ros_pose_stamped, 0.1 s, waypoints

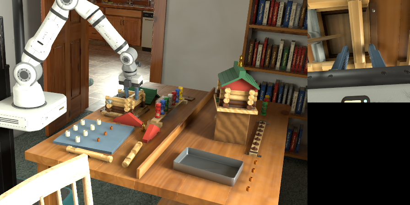R 528 181 98, 4 26 -97, 99 -13 0, 43. Base. Camera 1019 -1492 654, -21 93 -32, 97 24 6
pose: {position: {x: 0.5276, y: 0.1808, z: 0.0983}, orientation: {x: -0.745, y: -0.654, z: -0.100, w: 0.086}}
gripper: {position: 0.0425}
base: {forward: 0.0000, left: 0.0000, turn_left: 0.000}

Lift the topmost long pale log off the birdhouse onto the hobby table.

pose: {position: {x: 0.5277, y: 0.1804, z: 0.0973}, orientation: {x: -0.745, y: -0.654, z: -0.099, w: 0.085}}
base: {forward: -0.0006, left: 0.0000, turn_left: 0.000}
